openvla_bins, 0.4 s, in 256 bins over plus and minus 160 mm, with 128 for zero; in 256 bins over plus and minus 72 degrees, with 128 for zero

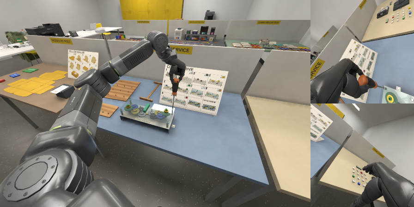R 575 283 212, 26 47 85, 50 -81 30, 96, tips 15 -12 123, 21 106 124, 4 106 125, -13 107 122, -28 104 102. L 112 -121 607, 1 77 64, -91 27 -30, 12, tips 15 -26 124, 16 -61 126, 7 -45 62, -11 -43 56, -22 -42 51. Base. Head 37 38. Camera 590, -3 -77 -64

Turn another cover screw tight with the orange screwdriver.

128 128 128 128 128 128 255 128 128 128 128 128 128 128 128 128 128 128 128 128 128 128 130 129 126 129 156 151 0 128 128 128 128 128 128 128 128 128 128 128 128 128 128 128 128 128 128 128 128
